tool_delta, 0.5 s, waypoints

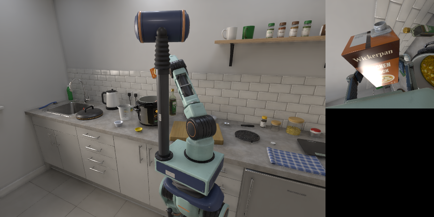R -3 157 1546, -10 40 91, 30 89 -35, 90. Base. Camera 653, -1 33 95, 100 2 0

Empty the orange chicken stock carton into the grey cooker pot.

R645530466486523488487 B500501500
